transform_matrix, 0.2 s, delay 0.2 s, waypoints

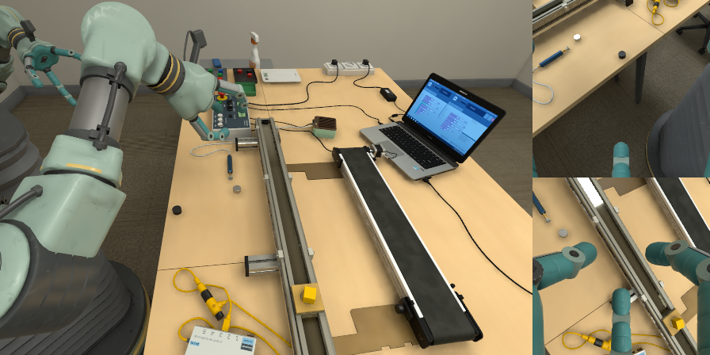R 455 -467 1149, 69 -6 -72, -18 -98 -8, 47, tips 0 -32 147, 27 16 147, -27 16 146. L 367 49 1081, 9 -87 -48, -87 -30 38, 142, tips 0 82 147, 71 -41 147, -71 -41 147. Camera 105 -823 1448, 59 42 -69, 61 -79 4
right matrix: 0.698 -0.175 0.694 0.455 -0.183 -0.981 -0.064 -0.467 0.692 -0.082 -0.717 1.149; gripper: 0.047; thumb: 0.000 -0.032 0.147; index: 0.027 0.016 0.147; middle: -0.027 0.016 0.146
left matrix: 0.479 -0.873 0.095 0.367 -0.382 -0.304 -0.873 0.049 0.791 0.382 -0.479 1.081; gripper: 0.142; thumb: 0.000 0.082 0.147; index: 0.071 -0.041 0.147; middle: -0.071 -0.041 0.147

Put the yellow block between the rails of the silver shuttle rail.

right matrix: 0.722 -0.274 0.635 0.471 -0.247 -0.960 -0.133 -0.533 0.646 -0.061 -0.761 1.079; gripper: 0.048; index: 0.028 0.016 0.147; middle: -0.028 0.016 0.147
left matrix: 0.478 -0.873 0.095 0.367 -0.382 -0.303 -0.873 0.049 0.791 0.381 -0.478 1.082
